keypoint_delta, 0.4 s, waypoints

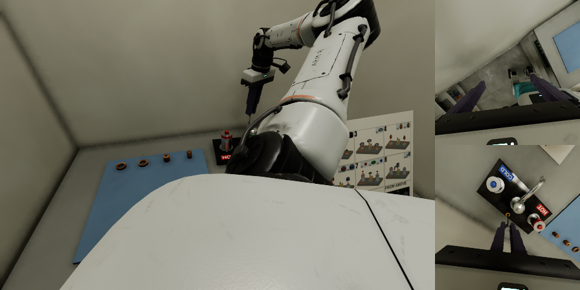R 134 347 695, -8 99 9, -76 0 -65, 14. L -278 13 -237, 0 100 0, 18 0 98, 128. Base. Head -79 37. Camera 1391, 0 60 80, 100 0 0

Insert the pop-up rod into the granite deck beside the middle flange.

R500502499490501492511501510 L500500499 B500500500 E503500
